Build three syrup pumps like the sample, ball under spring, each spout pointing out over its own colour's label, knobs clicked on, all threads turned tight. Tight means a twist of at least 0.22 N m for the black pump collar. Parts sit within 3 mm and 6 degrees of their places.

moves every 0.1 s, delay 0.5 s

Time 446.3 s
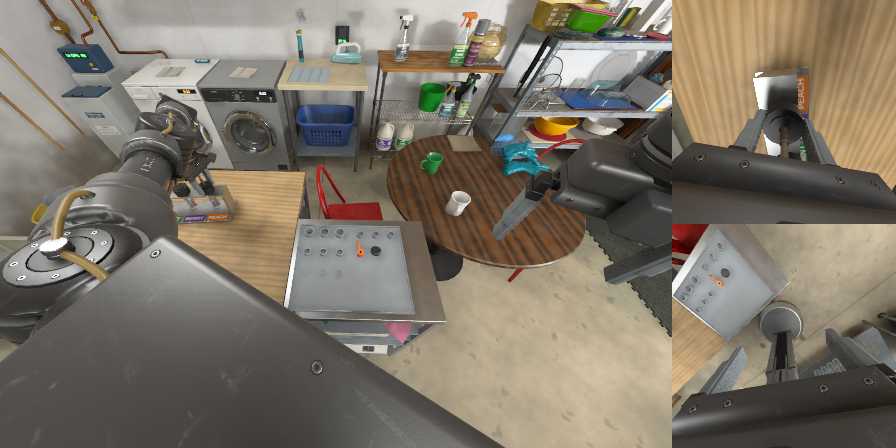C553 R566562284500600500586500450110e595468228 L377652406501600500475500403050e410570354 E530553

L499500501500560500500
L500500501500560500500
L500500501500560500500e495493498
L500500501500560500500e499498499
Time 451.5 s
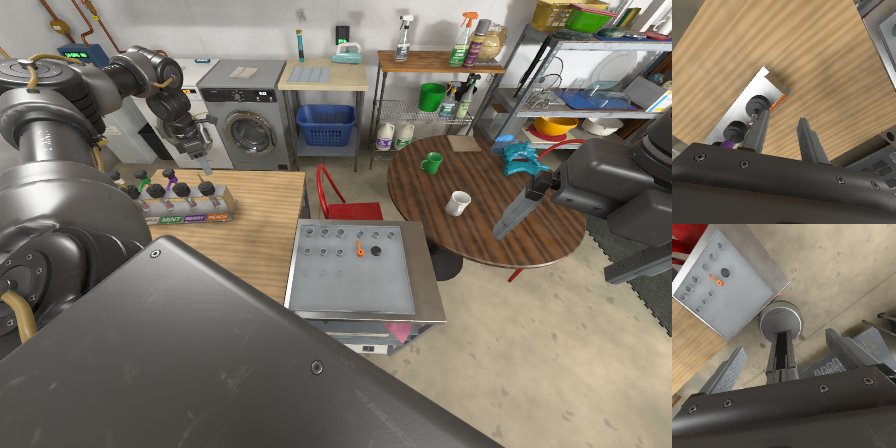C553 R566562284500600500586500450110e595468228 L396624399500600500551500414039e385543340 E530553

L558512479500522499500e518496513
L561515478500523500500
L562516477499523499500
L562519477499523499500
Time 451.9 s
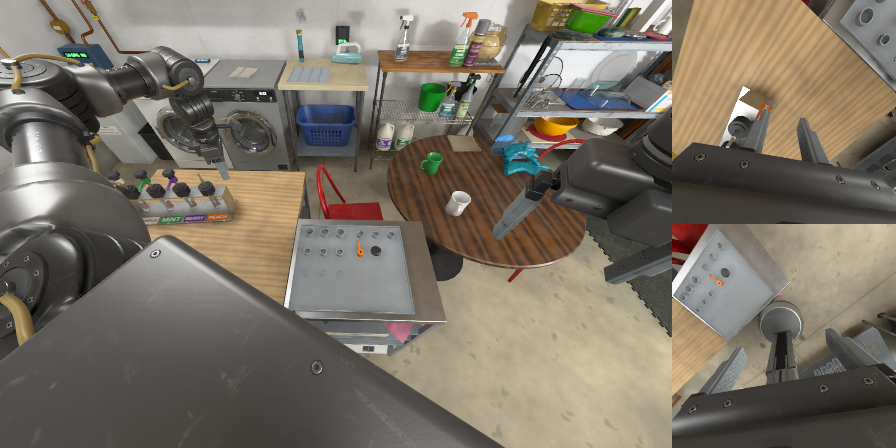C553 R566562284500600500586500450110e595468228 L415624392499600500528501404039e387542341 E530553

L560520478500523499500
L560521478500523499500
L560522478500523500500e552504521
L560523478500523500500
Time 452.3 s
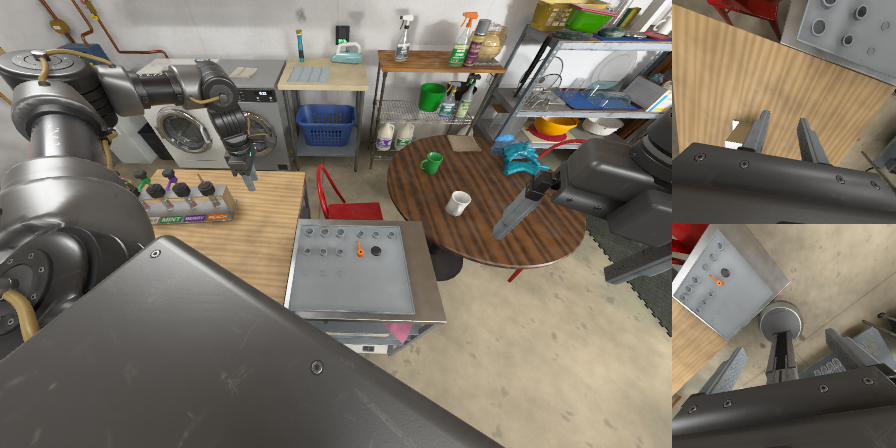C553 R566562284500600500586500450110e595467228 L439630383499600501497501400039e397541348 E530553

L559523478499523500500
L559523479499523499500
L559524479500523499500
L557526479500523499500
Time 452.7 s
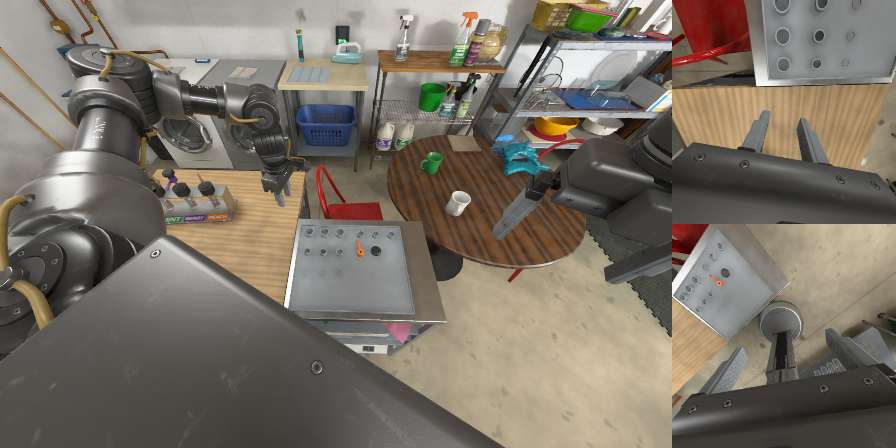C553 R566562284500600500586500450110e595467228 L465638373500600500464500407039e416544357 E530553

L557528479500523499500
L552529481500522500500
L547532482501521500500e553521491
L537533486501518499500e542520490
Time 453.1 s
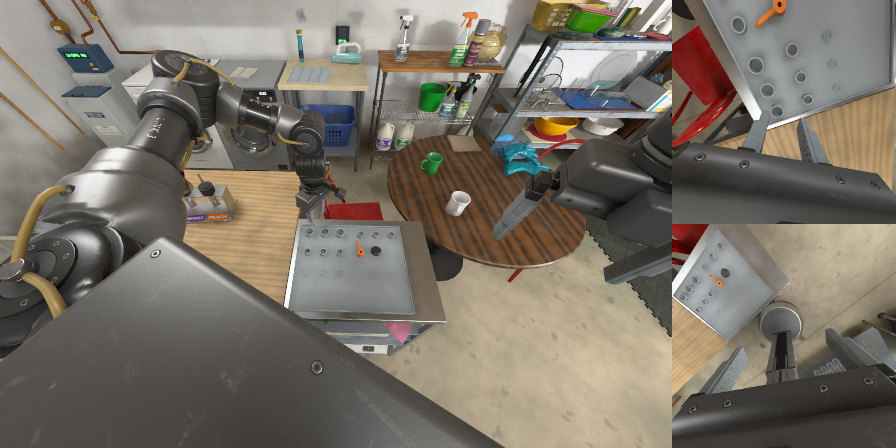C553 R566562284500600500586500450110e595468228 L490648364500600500435499424039e440550362 E530553

L526532490500514499500
L514527495500509500500
L505523498
L501514500
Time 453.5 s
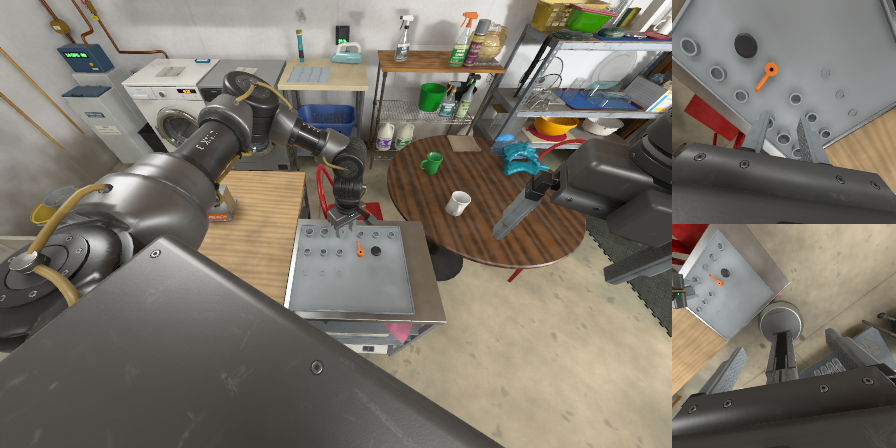C553 R566562284500600500586500450110e595468227 L513661356499600500413499450039e465559360 E530553

L500507500
hold
hold
hold
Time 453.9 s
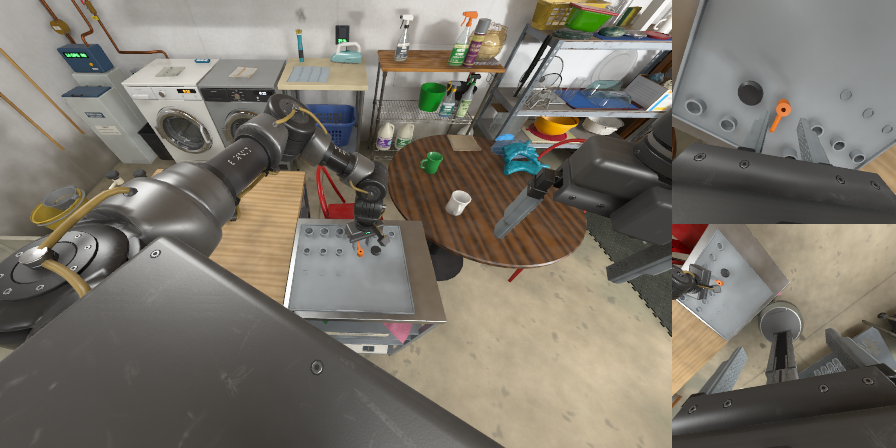C553 R566561284500600500586500450110e594467227 L522673352499600500406499466039e475566357 E530553

L499507500
L499513499
L499515499
L500512500
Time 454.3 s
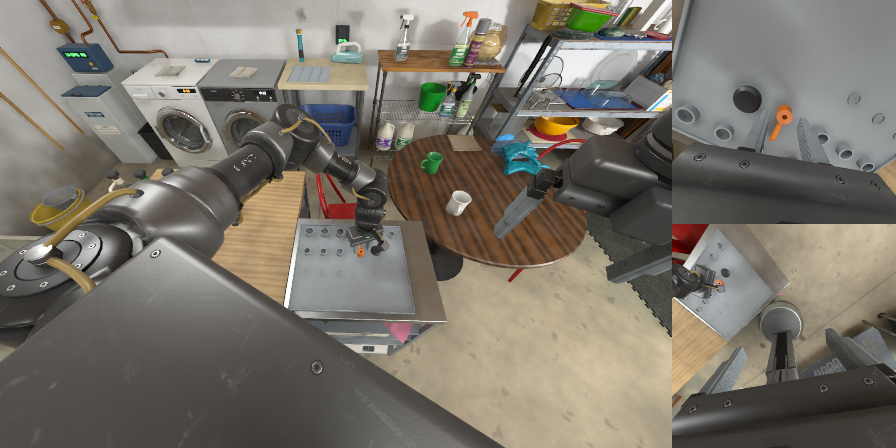C553 R566561284500600500586500450110e595467227 L523676352500600500406500466039e476567356 E530553

L500507500
hold
L500500499
L500500500500500499480
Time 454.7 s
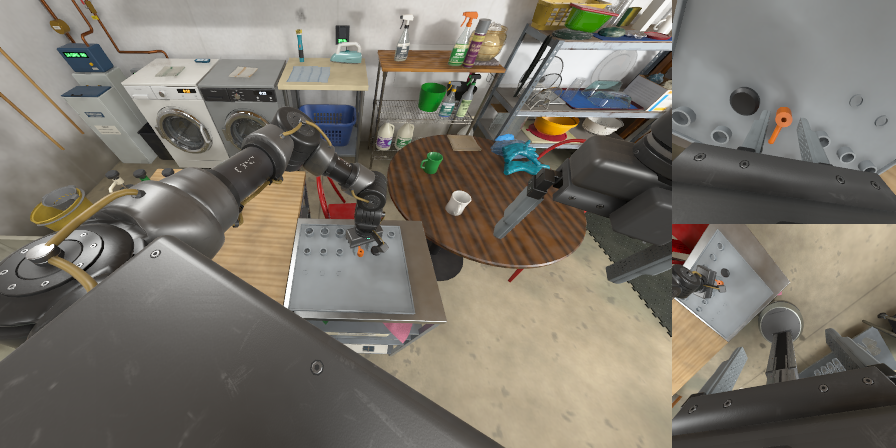C553 R566561284500600500586500450110e595467227 L522679351500600500406500466039e476570355 E530553

L500500500
L500500500500500500500
hold
hold
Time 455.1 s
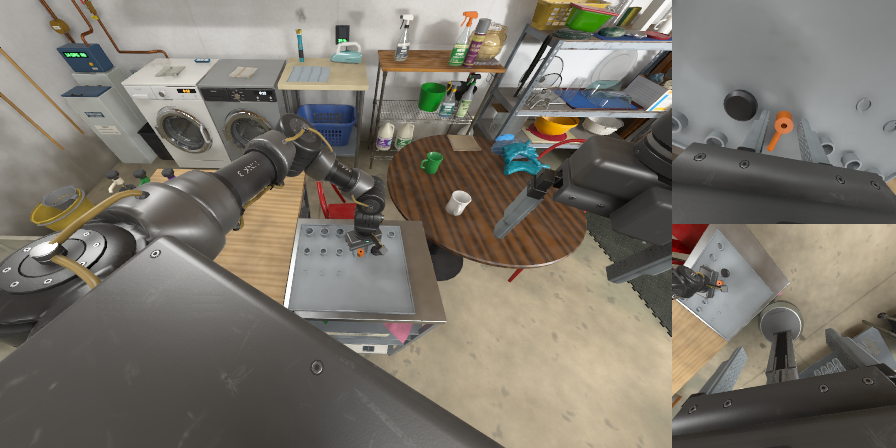C553 R566561284500600500586500450110e595467227 L522682352500600500406500466039e476572355 E530553

L500500500500500500495
hold
hold
L496491501500498500504
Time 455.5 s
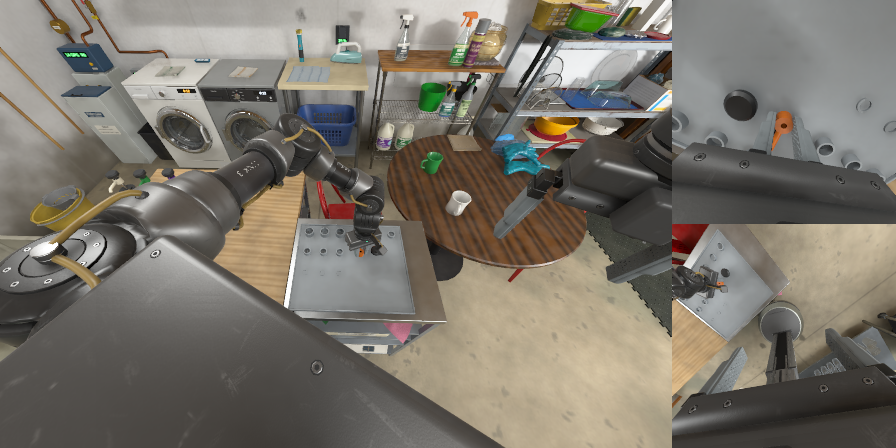C553 R566561284500600500586500450110e595467227 L523682351500600500406500466023e476572355 E530553

L491482503500495500500
L476474509500485500500
L460471513500474500500
L447470518500467500500
L441473520499464500500
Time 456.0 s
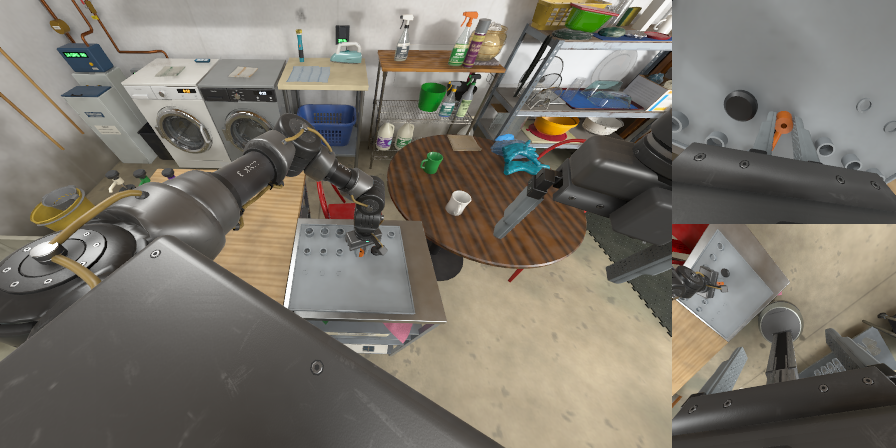C553 R566561284500600500586500450110e595467227 L522681352500600500406500465022e475571356 E530553

L440475521499463500500
L440477520500463500500
L442477520500464501500
L441477520500464501500e444484491
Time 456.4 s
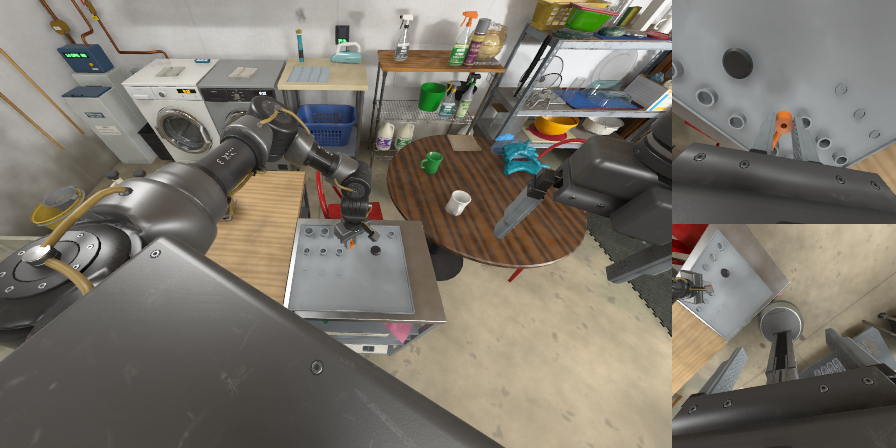C553 R566561284500600500586500450110e594467227 L507669357500600501422501437022e458563361 E530553

L440477521500464500500e444482487
L440478520500464500500e445486483
L440478520500464500500e448489480
L440477521500464500500
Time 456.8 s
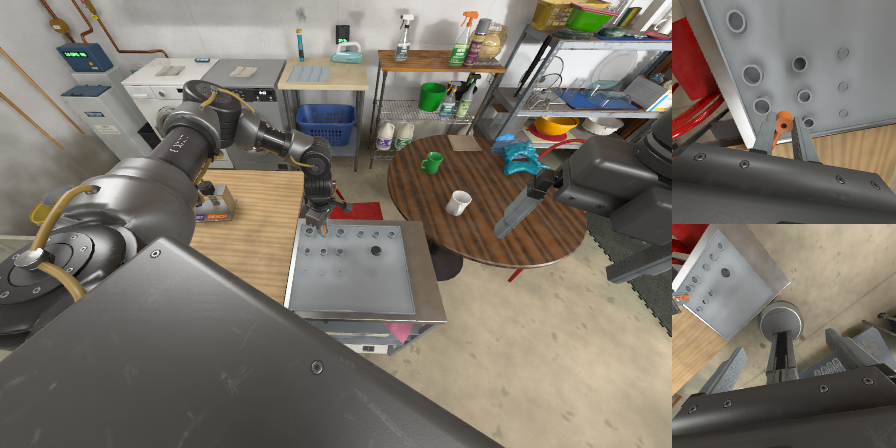C553 R566561284500600500586500450110e595467227 L482659365500600500466500406022e431557361 E530553

L440476521499464501500
L441476520499464501500
L441476520500463501500
L441477521501464501500
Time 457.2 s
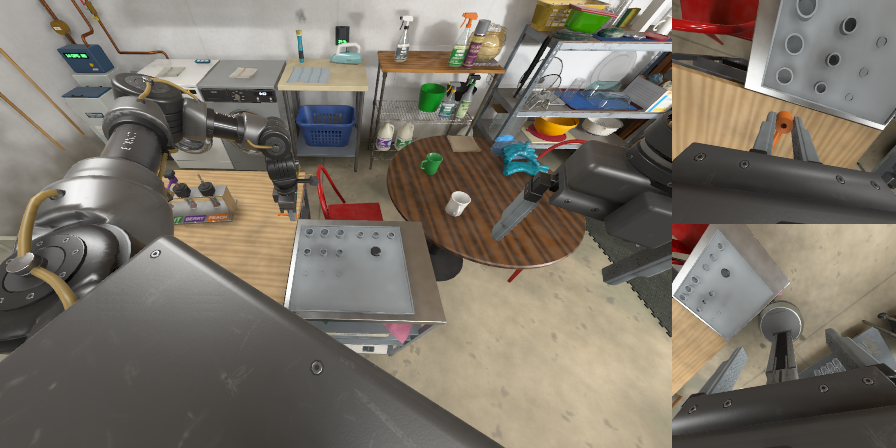C553 R566562284500600500586500450110e595468228 L457650374501600500519500402022e407552354 E530553

L440477521500464501500
L440478520500464500500e485493486
L440477521500464500500e491489491
L441477521500464501500
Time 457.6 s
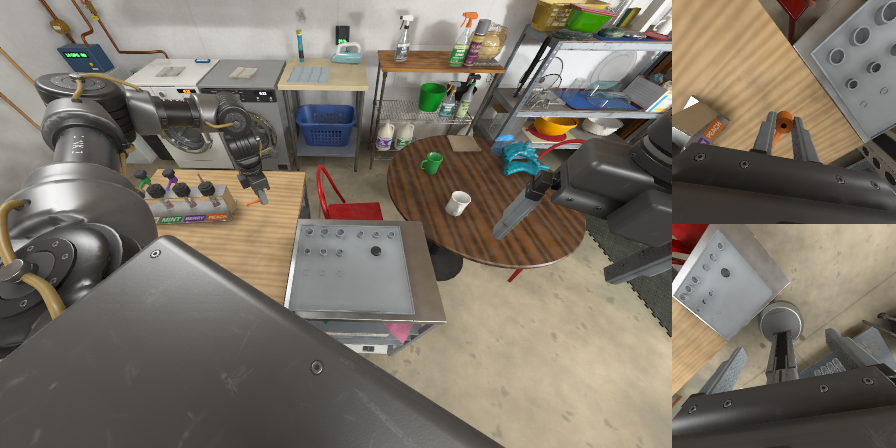C553 R566562284500600500586500450110e595468228 L432640383501600500566499425022e390549345 E530553

L444479521500466502500
L446483520500467502500
L454490517501473501500
L463498514501479501500
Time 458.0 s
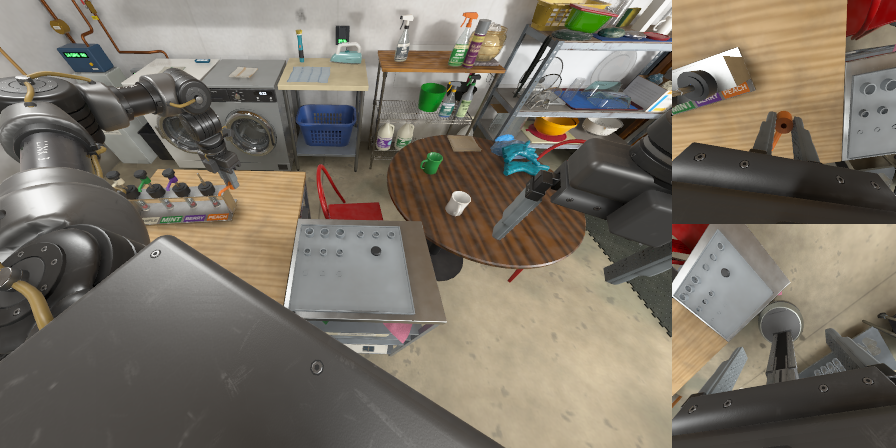C553 R566562284500600500586500450110e595468228 L406630392501600500595499470022e383546338 E530553

L477506509500489501500
L489512505
L497511502500500501500
L500506501
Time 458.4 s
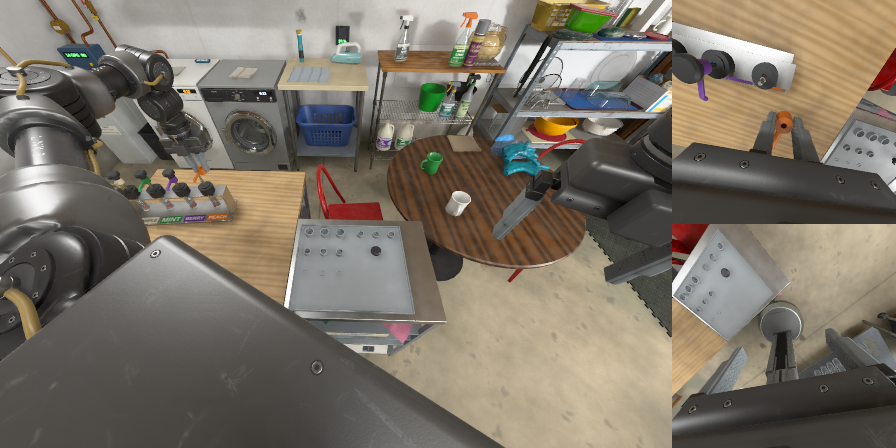C553 R566562284500600500586500450110e595468228 L384623399501600500599499516022e385545341 E530553

L501502500
hold
L500500500
hold
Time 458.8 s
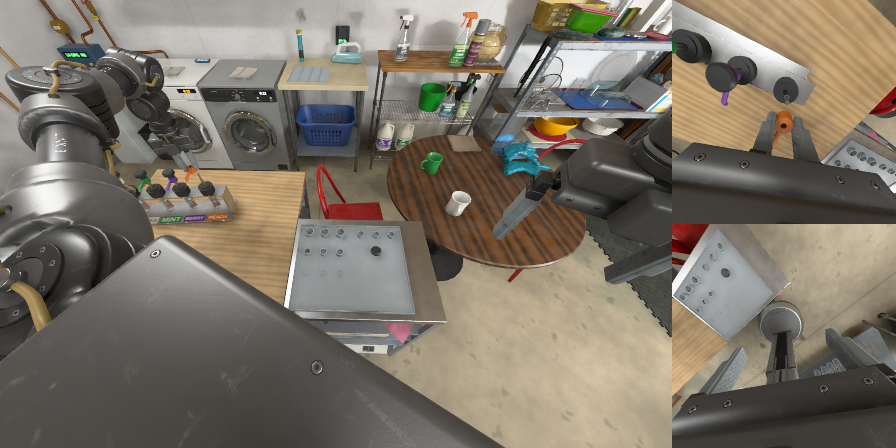C553 R566562284500600500586500450110e595467227 L377627402500600500596500527022e390547344 E530553

hold
hold
hold
hold
L500502505
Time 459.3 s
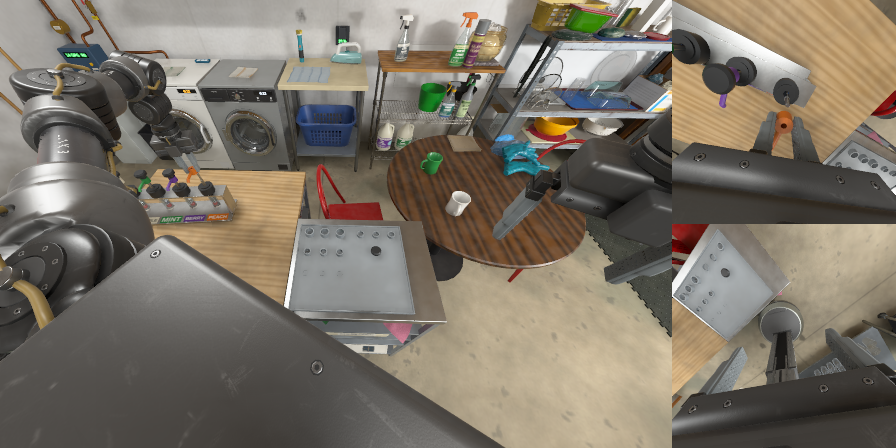C553 R566562284500600500586500450110e595468228 L377627402500600500596500526022e390547344 E530553

L500503509
L499503509
L499502507
L500503504
L500504501
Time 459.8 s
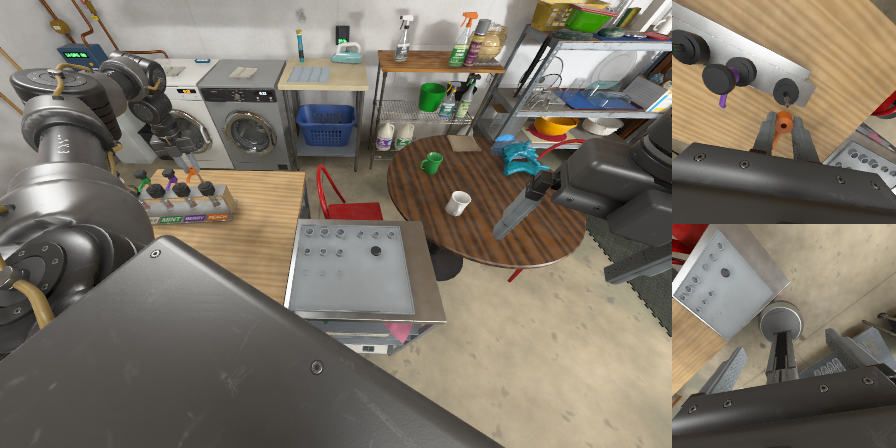C553 R566562284500600500586500450110e595468228 L377628403500600500596500526022e391547345 E530553

L499504499
L499504499
L500505499
L501505500
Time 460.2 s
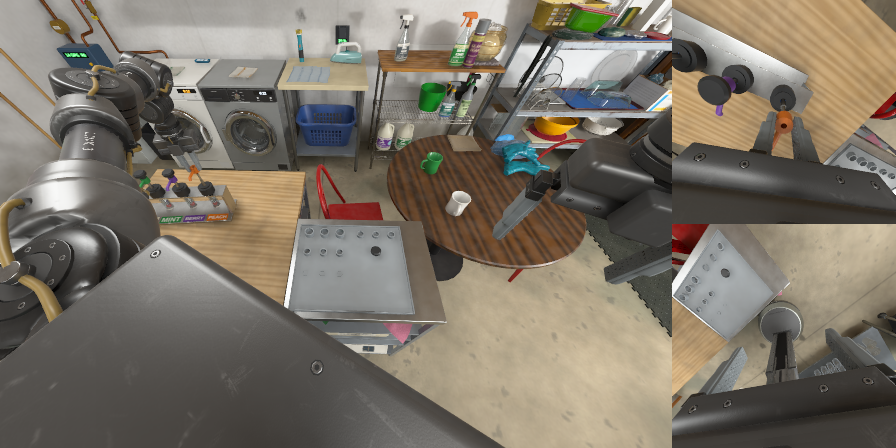C553 R566562284500600500586500450110e595467227 L377629406500600500596500526022e398549349 E530553

L500503500
L500501500
hold
hold
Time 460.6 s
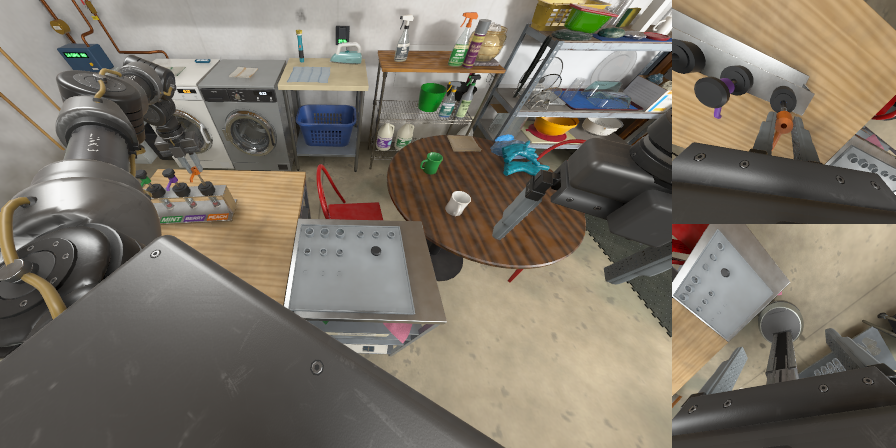C553 R566562284500600500586500450110e595468228 L377631406500600500596500526022e398550350 E530553

L500506500
L500513500
L500514500
L500511500
L500505500
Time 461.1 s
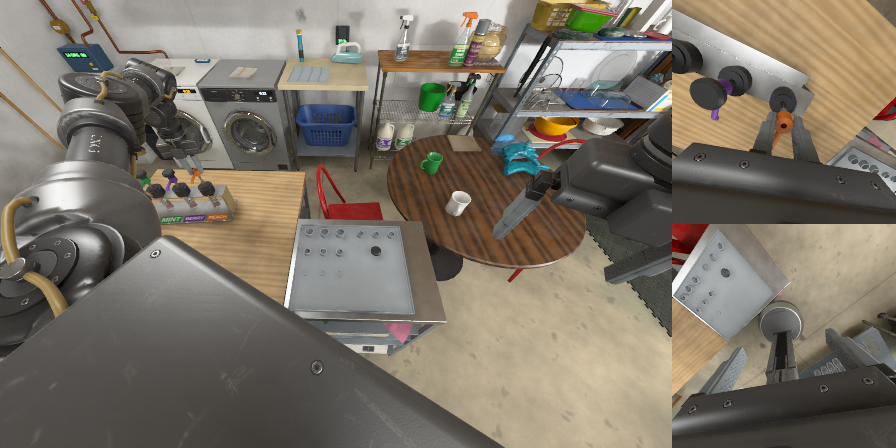C553 R566562284500600500586500450110e595468228 L377632406500600500596500526022e398551350 E530553

hold
hold
hold
hold
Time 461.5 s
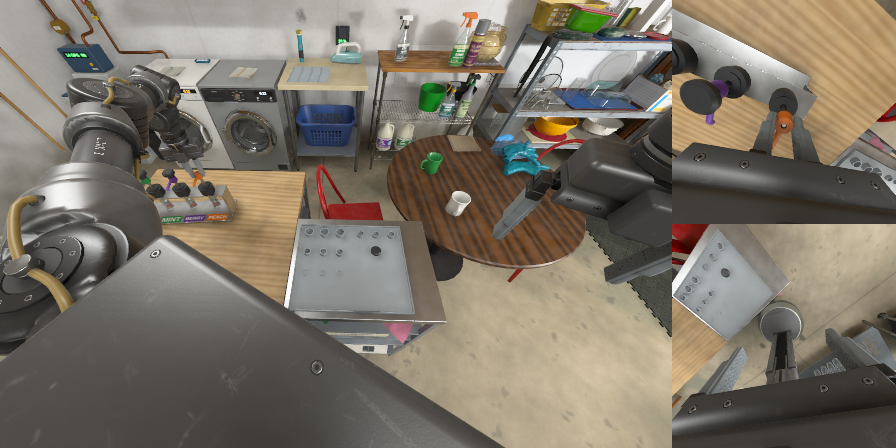C553 R566562284500600500586500450110e595467227 L377637406500600500596500526022e398554350 E530553

L500500500500500500513
hold
hold
hold
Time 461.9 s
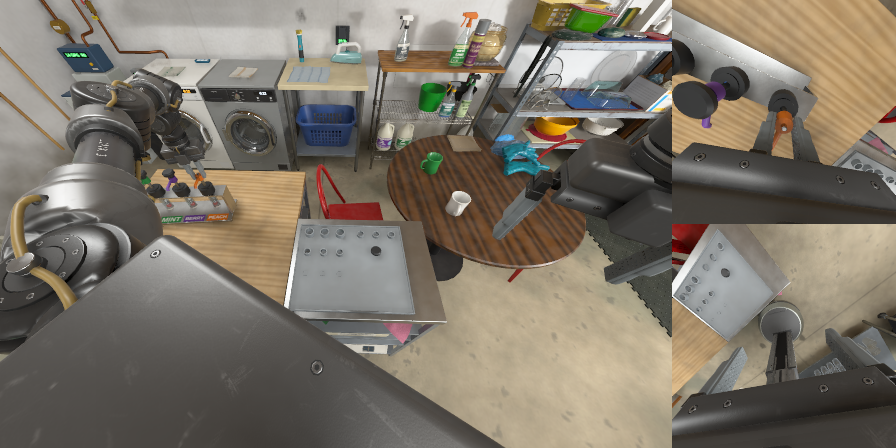C553 R566562284500600500586500450110e595468228 L377638406500600500596500526022e398554350 E530553

hold
hold
L500490500
L501479500
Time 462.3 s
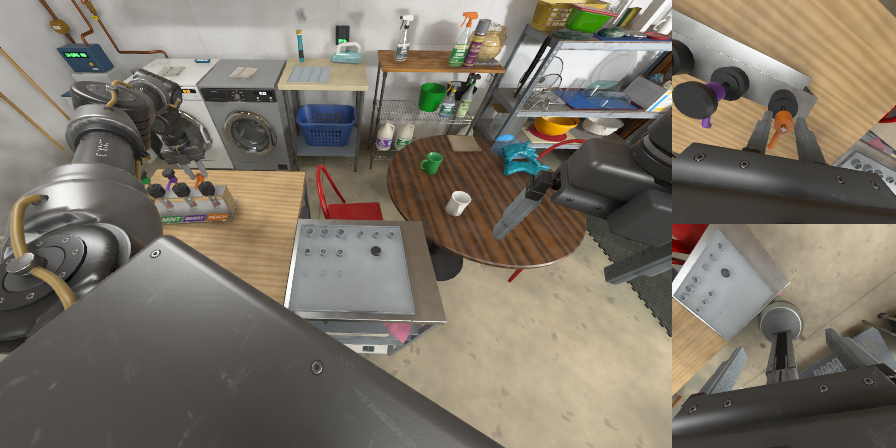C553 R566562284500600500586500450110e595468228 L377638406500600500596500526035e398554350 E530553

L505474498
L511477495
L527486490
L541494486500501500518e473490480
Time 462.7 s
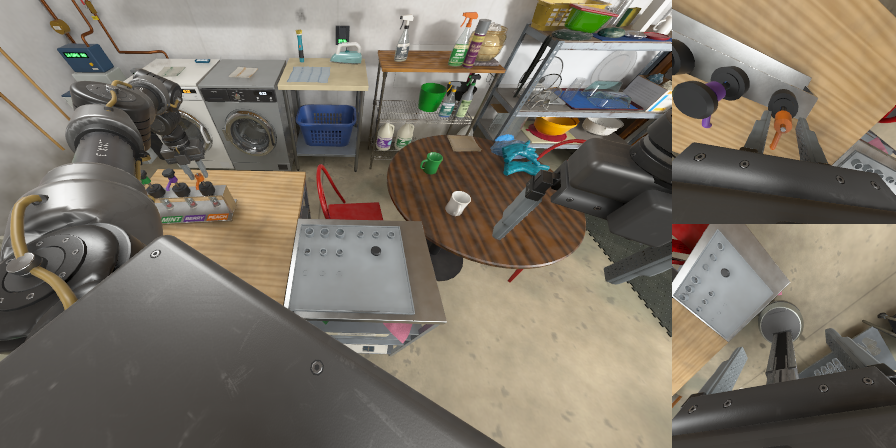C553 R566562284500600500586500450110e595468227 L377636406500600500596500526035e398553350 E530553

L553501483e481492485
L561507480e489495491
L565511479500501500500e499499499
L566513478e505501504
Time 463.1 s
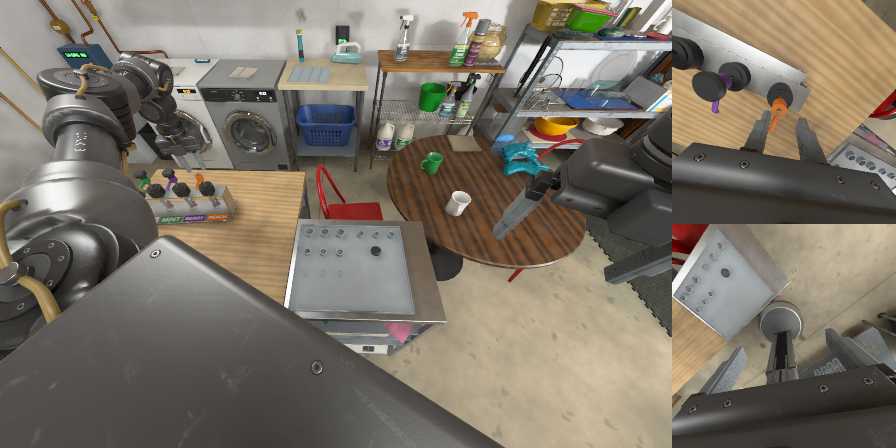C553 R566562284500600500586500450110e595468228 L382628404500600500596500526035e392547346 E530553

L565513479499501499500
L565513478499501499500
L565513478499501499500
L566514478
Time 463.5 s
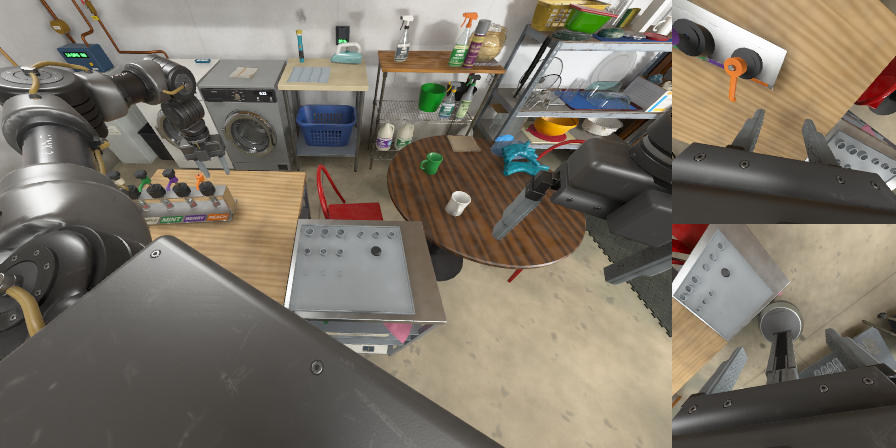C553 R566562284500600500586500450110e595468228 L406630396499600501597501525053e387545341 E530553

L566514478499501499500e535502521
L565513478500502499500e541501521
L565513478
L565513479500501500500
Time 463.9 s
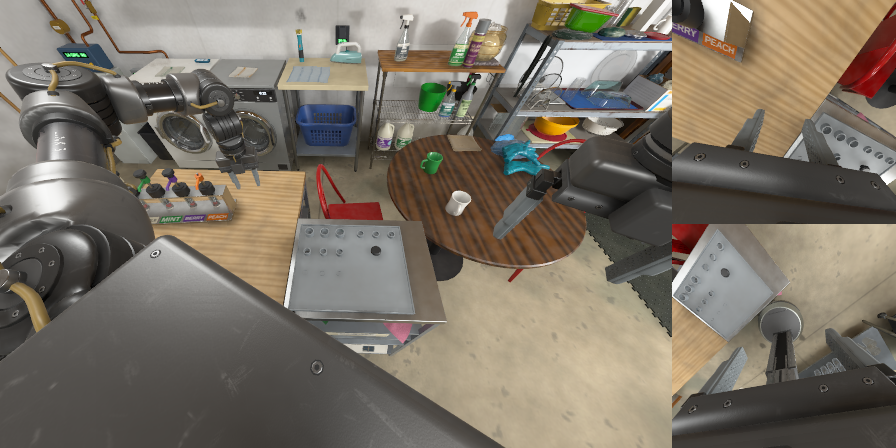C553 R566562284500600500586500450110e595467227 L433634387499600501597501523053e394546347 E530553

L565513479499501500500
L563513479
L564514479500501499500
L563514479e558510507
